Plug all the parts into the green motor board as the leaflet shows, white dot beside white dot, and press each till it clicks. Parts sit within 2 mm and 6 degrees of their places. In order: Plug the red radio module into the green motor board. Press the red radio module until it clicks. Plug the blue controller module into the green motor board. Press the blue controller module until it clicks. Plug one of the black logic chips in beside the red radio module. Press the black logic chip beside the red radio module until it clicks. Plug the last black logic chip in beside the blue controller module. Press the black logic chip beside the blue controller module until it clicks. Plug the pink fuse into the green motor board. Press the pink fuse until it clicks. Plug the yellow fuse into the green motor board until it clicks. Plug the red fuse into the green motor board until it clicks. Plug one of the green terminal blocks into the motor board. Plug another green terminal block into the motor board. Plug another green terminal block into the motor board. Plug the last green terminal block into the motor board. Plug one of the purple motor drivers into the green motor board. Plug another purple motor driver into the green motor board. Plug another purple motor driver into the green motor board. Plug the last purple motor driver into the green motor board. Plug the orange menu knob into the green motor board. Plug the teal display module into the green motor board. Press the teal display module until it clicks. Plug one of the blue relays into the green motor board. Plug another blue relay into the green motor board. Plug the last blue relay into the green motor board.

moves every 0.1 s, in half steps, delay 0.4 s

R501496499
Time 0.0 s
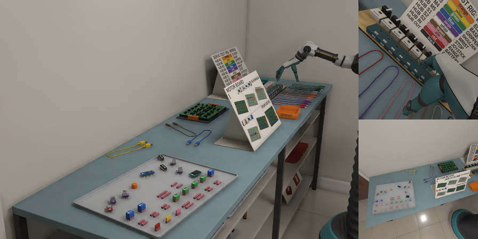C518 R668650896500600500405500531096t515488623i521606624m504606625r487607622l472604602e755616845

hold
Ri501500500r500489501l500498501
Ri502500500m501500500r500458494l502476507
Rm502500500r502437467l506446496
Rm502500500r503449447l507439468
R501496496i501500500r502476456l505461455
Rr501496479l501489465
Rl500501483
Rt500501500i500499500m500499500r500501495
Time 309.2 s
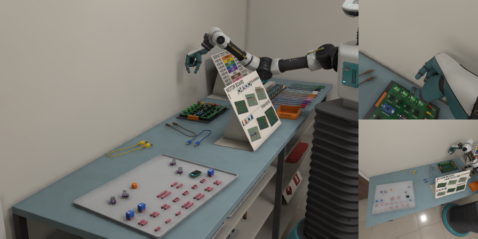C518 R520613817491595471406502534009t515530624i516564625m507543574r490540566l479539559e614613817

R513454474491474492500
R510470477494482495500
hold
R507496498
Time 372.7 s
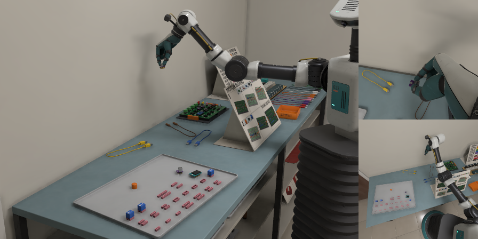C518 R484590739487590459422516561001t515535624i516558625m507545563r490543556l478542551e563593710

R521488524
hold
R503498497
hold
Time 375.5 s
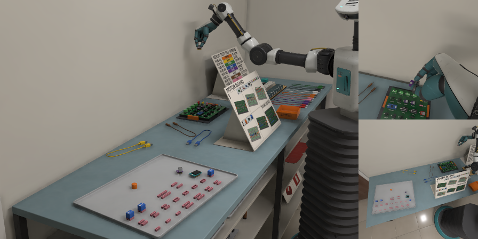C518 R531586831480589459421509560001t515535624i516558625m507545563r490543556l478542551e606592793

hold
hold
hold
hold
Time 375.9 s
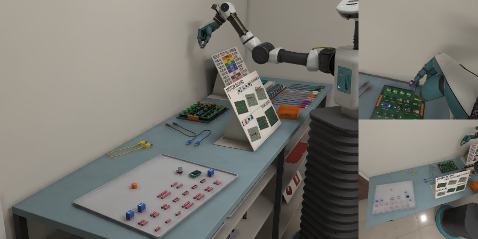C518 R533586835479589459421509561001t515535624i516558625m507545563r490543556l478542551e608592798

hold
hold
hold
R512522508499498499500
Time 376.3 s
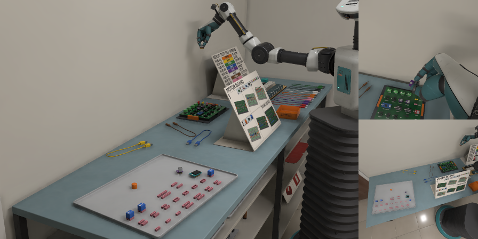C518 R532587835480589459421510561001t515535624i516558625m507545563r490543556l478542551e608592798

R519552517497498497500
R518584522500498494500
R509596511505496494500
R494606489510496495500
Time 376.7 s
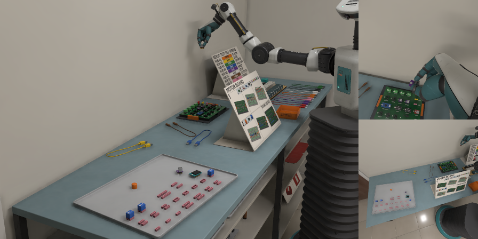C518 R533588835480589459421510560001t515535624i516558625m507545563r490543556l478542551e609593798

R480608468513496498500
R472608453513496501500
R469606448513496501500
R470606446510496504500
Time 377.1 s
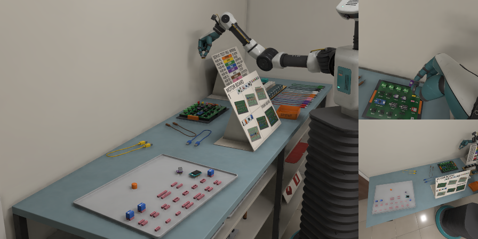C518 R534606838484591461420511559001t515535624i516558625m507545563r490543556l478542551e620605809

R473608443509494505500
R482610443507494507500
R487608440505492507500
R494604441503492508500
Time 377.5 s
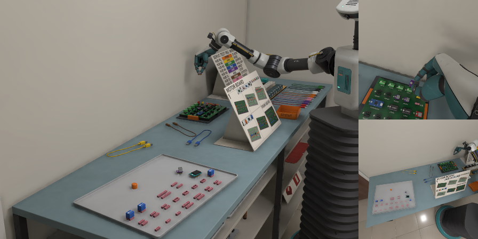C518 R527630827484594469418505557001t515535624i516558625m507545563r490543556l478542551e627615812

R499596445502492510500
R501578457500494508500
R503560470500496506500t503513496
R502534483
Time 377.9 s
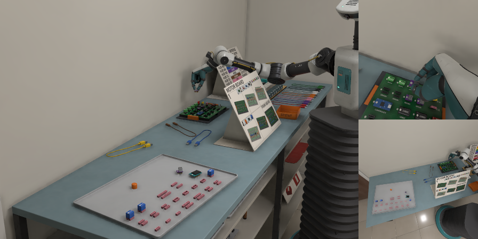C518 R524648818482594471416501554001t515535624i516558625m507545563r490543556l478542551e632625811

hold
hold
R504496498
hold
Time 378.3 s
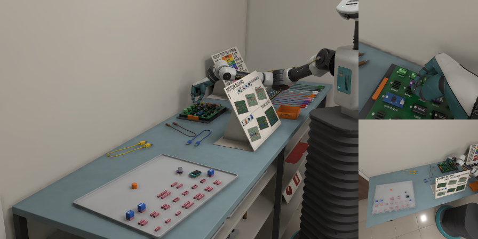C518 R524661812479593471414497551001t516535624i516558625m507545563r490543556l478542551e636632810

hold
R501504499501496501500
R501512499504492501500
R503516500504492501500
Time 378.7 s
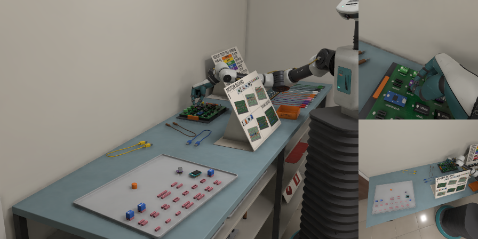C518 R524662811479593471414497551001t517535624i516558625m507545563r490543556l478542551e636632810

R503512500504494501500
R504508498503496500500
R504506498
R504502498t500513496
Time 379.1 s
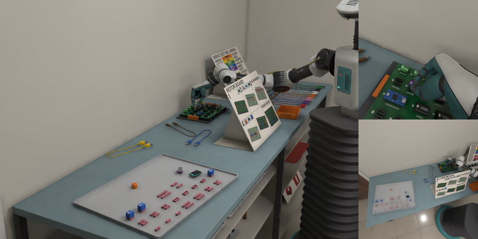C518 R524664812480594472412496548001t517535624i516558625m507545563r490543556l478542551e636633809

R503502500
R501502499
R501502499
hold
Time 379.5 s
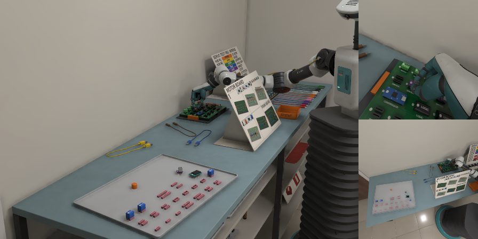C518 R524666812481594473411495546001t516535624i516558625m507545563r490543556l478542551e636634809

R504498498
hold
hold
hold
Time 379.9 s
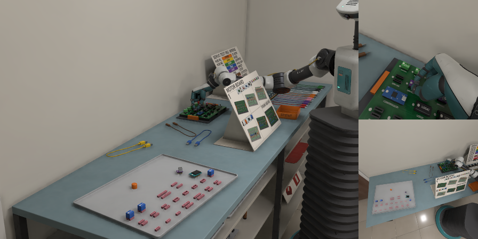C518 R524667812481594473411495546001t516535624i516558625m507545563r490543556l478542551e636634808

R501498499
R501500499
R504504498
R504504498
R504506498
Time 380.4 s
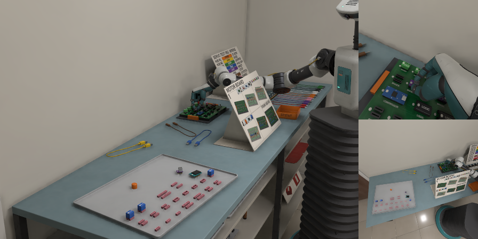C518 R524667812481594473411495546001t516535624i516558625m507545563r490543556l478542551e636634808

hold
R504506498
hold
hold
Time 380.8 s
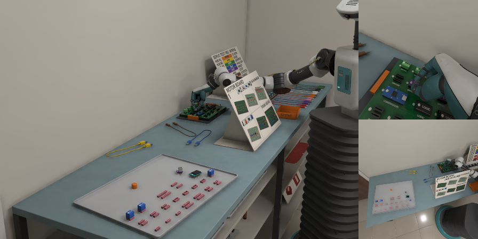C518 R524668812480594473411495546001t516536624i516558625m507545563r490543556l478542551e636635808

R503502500t501509497i502490496
R503500500t500503499i500496499
Rt500499500i500501500
R503498497t500497500i500503500
R503492497t500497500i500503500
R503484497
R503470500m500500501r500500501l500500501
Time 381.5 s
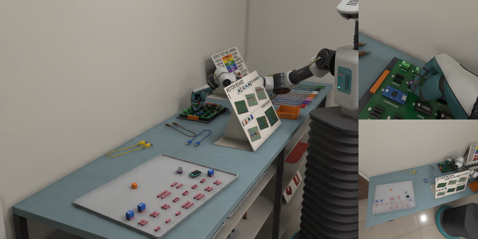C518 R524668812480594473411495546002t516535624i516559625m507545563r490543556l478542551e636635808

R503462500t499499500i499501500m500500504r500498504l500499504
R503450503m500499504r500499503l500499503
R502440507500502500500t499499500m500499508r500498506l501498505
R501422517501504499500i500501500l501500503
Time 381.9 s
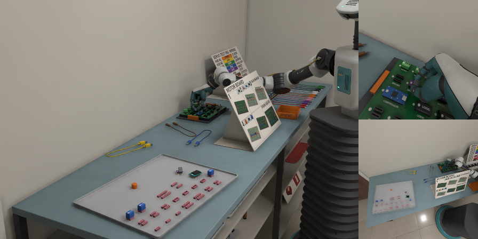C518 R524667812481594473411495546006t516532624i516562625m507545563r490543556l478542551e636634808

R500406530503504497500m499501504r500500504l500501503
R503394541503506494500t500499501m499500502r500500502l500500502
R507390549501508493500m500500502r500500502
R512390552500508494500m500500502r500500502
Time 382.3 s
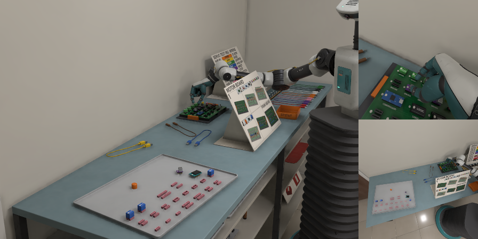C518 R524656813481594473412495547007t515531624i515563625m507543571r490540562l478540556e635629811

R517392556498508496500r500500502l501500501
R524392557494508495500l501500501
R532392556491508495500
R539396552488508495500l500499501
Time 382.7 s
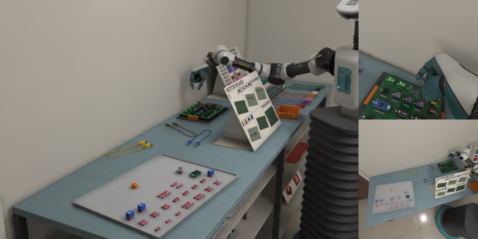C518 R524637822483595475414498551009t515530625i515564625m506543573r490541565l478540558e629621811

R542398549486508495500
R543400536480506495500
R541406523474502496500
R536414508476500497500
